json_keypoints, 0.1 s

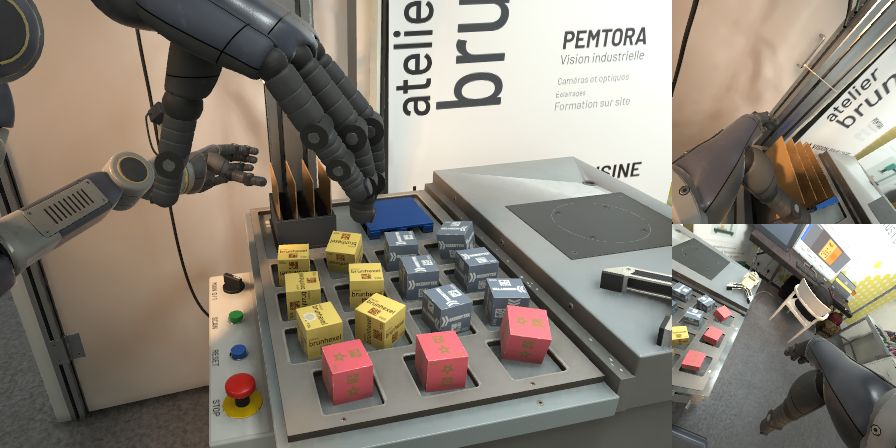R 398 -24 1040, 0 0 -100, 100 0 0, 96, tips 15 -12 123, 21 106 124, 4 106 125, -13 107 122, -28 104 102. L 283 538 847, 93 26 -26, 27 -96 1, 96, tips 15 26 115, 21 -119 116, 4 -120 116, -13 -121 113, -29 -118 92. Base. Camera 458 -308 1157, -5 89 -44, 100 4 -2
{"right": {"points": [398.6, -23.4, 1160.0, 340.4, -23.7, 1040.1, 456.4, -23.7, 1039.9], "thumb": [14.9, -12.0, 123.1], "index": [21.1, 105.6, 124.2], "middle": [3.9, 106.3, 125.3], "ring": [-12.5, 106.7, 121.6], "little": [-28.2, 104.4, 102.2]}, "left": {"points": [171.4, 507.2, 878.3, 298.6, 482.3, 847.1, 267.4, 594.0, 846.4], "thumb": [15.3, 26.1, 114.8], "index": [21.2, -119.5, 115.8], "middle": [3.9, -120.5, 116.4], "ring": [-12.5, -121.0, 112.8], "little": [-28.6, -117.5, 91.9]}, "base": [0.0, 0.0, 0.000]}

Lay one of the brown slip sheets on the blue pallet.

{"right": {"points": [398.5, -23.3, 1160.0, 340.4, -23.6, 1040.1, 456.4, -23.6, 1039.9]}, "left": {"points": [182.7, 510.2, 871.4, 309.9, 485.3, 840.2, 278.7, 597.1, 839.6], "thumb": [15.3, 26.6, 114.4], "index": [21.1, -119.6, 115.7], "middle": [3.9, -120.7, 116.4], "ring": [-12.6, -121.4, 112.4]}, "base": [-0.2, 0.1, 0.000]}
